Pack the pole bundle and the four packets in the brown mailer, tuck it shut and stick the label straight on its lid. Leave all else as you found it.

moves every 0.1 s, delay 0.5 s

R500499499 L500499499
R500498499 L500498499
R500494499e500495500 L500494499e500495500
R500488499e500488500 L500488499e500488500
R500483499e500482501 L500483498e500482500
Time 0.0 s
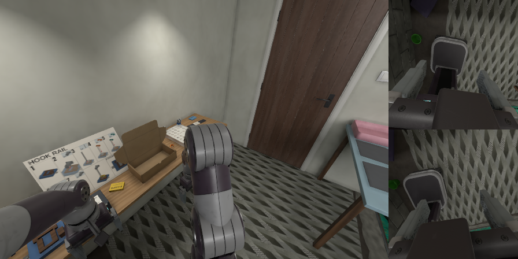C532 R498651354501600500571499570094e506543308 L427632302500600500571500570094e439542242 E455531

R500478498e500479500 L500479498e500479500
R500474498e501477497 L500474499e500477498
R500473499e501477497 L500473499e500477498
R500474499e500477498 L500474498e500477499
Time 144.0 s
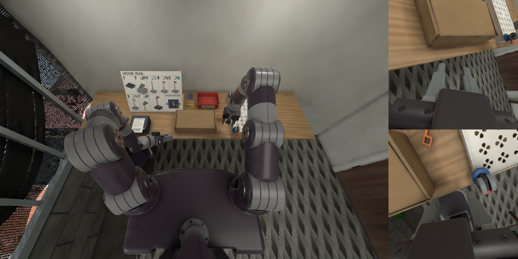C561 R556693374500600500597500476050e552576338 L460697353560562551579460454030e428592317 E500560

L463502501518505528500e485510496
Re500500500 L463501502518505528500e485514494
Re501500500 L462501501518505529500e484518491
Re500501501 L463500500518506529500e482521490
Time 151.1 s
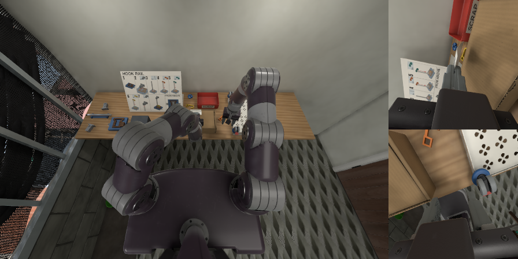C561 R556693374500600500597500476050e552577338 L502685389502542591499591458000e487595315 E500560

L499518493
L499516494
L499514496500500500512
L500508498
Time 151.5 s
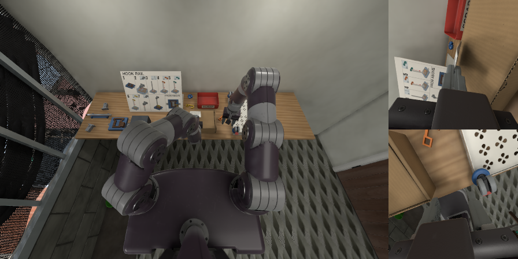C561 R556693374500600500597500476050e552577338 L501693387502542591499591458000e488604316 E500560

hold
hold
hold
hold
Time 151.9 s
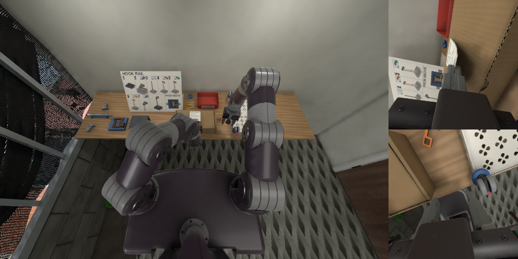C561 R555693374500600500597500476050e552577338 L501701385502542591498591458000e489611316 E500560

L499495490500501499500
L498492481
L498491476
L498493477
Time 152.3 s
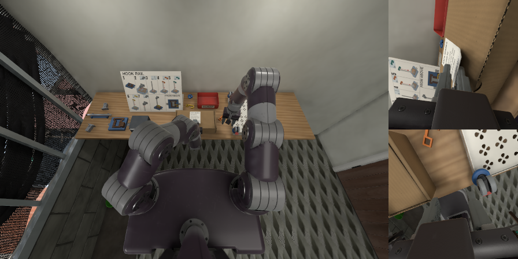C561 R556693374500600500597500476050e552577338 L501703385501542591498591458013e489612316 E500560

L499496485
hold
hold
hold
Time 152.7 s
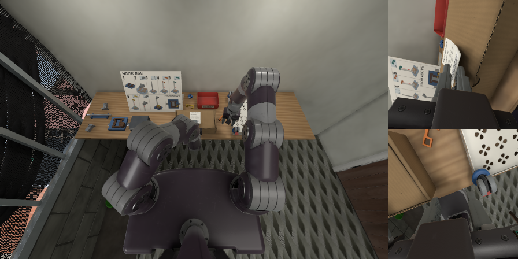C561 R556693374500600500597500476050e552577337 L501701380503542591499591458013e490608313 E500560

L500494506494499500488
L501489513487499500500
L501489524484499500500
L500494535484499500500
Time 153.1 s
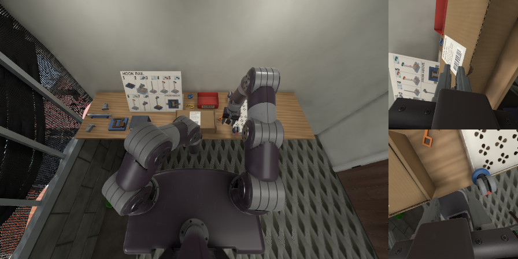C561 R555693374500600500597500476050e552577338 L501699375503542591499591458013e491607312 E500560

L499500545486499500500
L499506548489499500500
L499510541492499500500
L500513528495500499500
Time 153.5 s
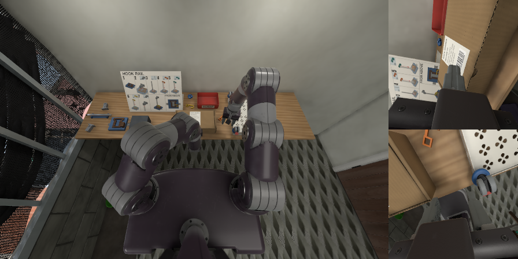C561 R555693374500600500597500476050e552577338 L501698378502550587499587450000e490601314 E500560

L500516515
L499516505500500500500
L499511500
hold
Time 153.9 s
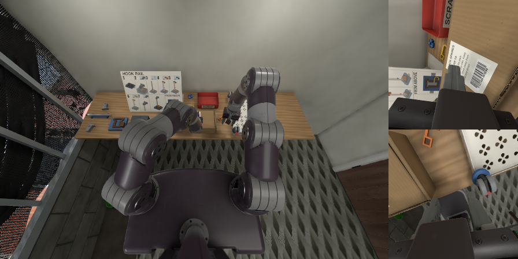C561 R556693374500600500597500476050e552577338 L501698396500566575500575434000e486598324 E500560

hold
hold
L499496497
L499490494
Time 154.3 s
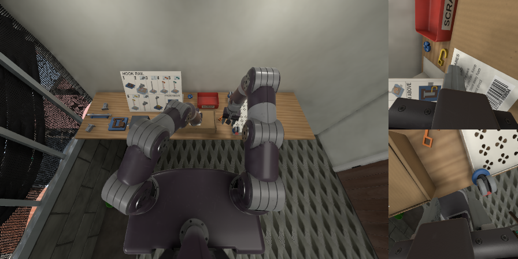C561 R556693374500600500597500476050e552576337 L501705404500570572500572430000e484606328 E500560

L500489481
L500495469
Re500502501 L499506474e502501489
L499514487
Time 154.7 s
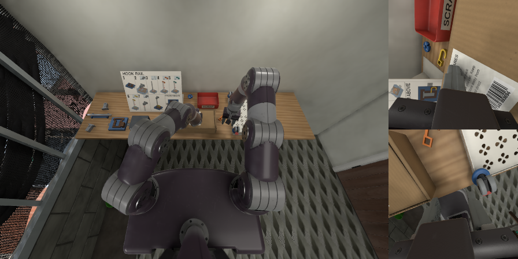C561 R556693374500600500597500476050e552577338 L501705405500569572500572431000e485607329 E500560

L499511496
hold
L499495499
L499489495
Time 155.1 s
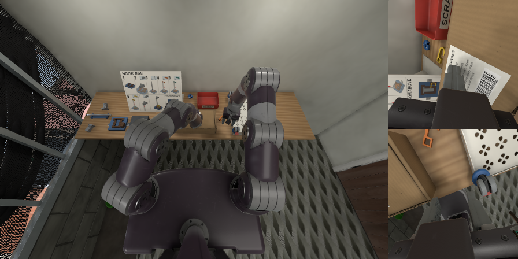C561 R556693374500600500597500476050e552576337 L501702396500569572500572431000e486602324 E500560

L499488482
L498495469
L499506474
L499514487
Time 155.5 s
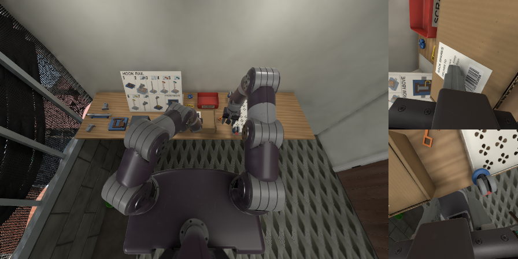C561 R556693374500600500597500476050e552577338 L502705395500569572500572431000e486603324 E500560

L500512497
hold
hold
hold
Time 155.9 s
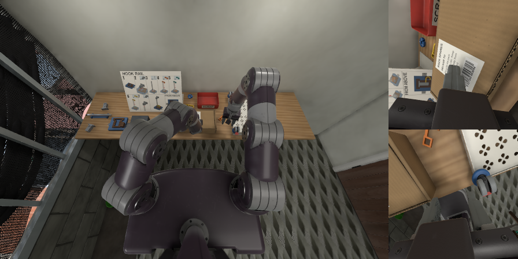C561 R556693374500600500597500476050e552576338 L501702387500569572500572431000e487599320 E500560

L498491498
L495479497499500500540
L482471494500500500540
L467471488500500500540
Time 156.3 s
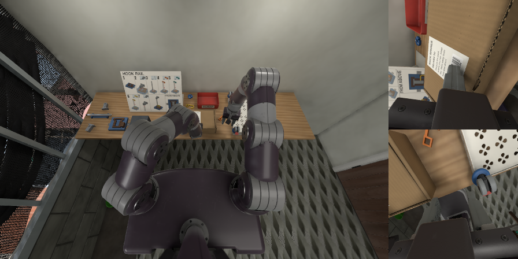C561 R556693374500600500597500476050e552577338 L501706386500569573500573431000e487602321 E500560

L458474485500500500520
L457478485
L464482488e474482493
L474487491e481487492
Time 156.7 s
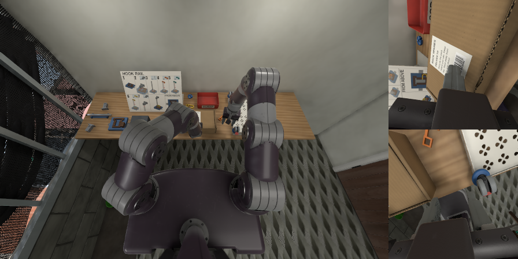C561 R555693374500600500597500476050e552577337 L501702385500569572500572431000e486597320 E500560

L486493495
L494497497
hold
hold
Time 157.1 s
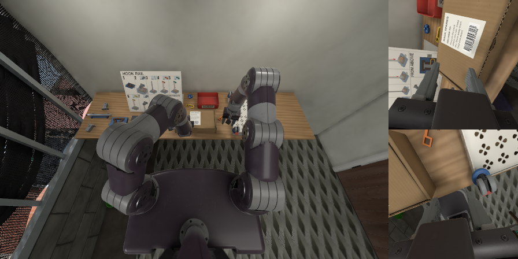C561 R556693374500600500597500476050e552577338 L484690380501569572500572431050e474583317 E500560

hold
hold
hold
hold
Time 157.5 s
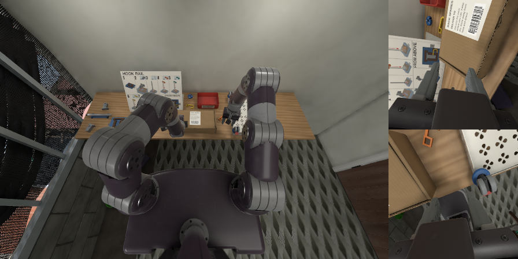C561 R556693374500600500597500476050e552577338 L479688378501569572500572431050e471582315 E500560

hold
hold
hold
hold
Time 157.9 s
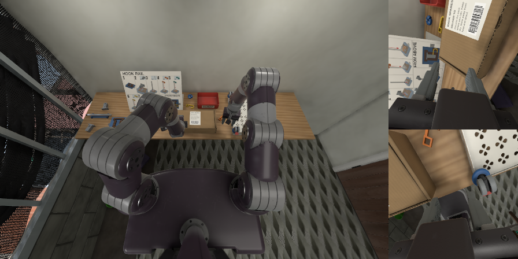C561 R556693374500600500597500476050e552577338 L479688378500569572500572431050e471582315 E500560

hold
hold
hold
hold
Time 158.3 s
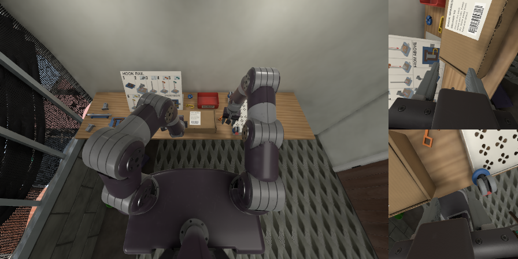C561 R556693374500600500597500476050e552577338 L479688378500569572500572431050e471582315 E500560

done
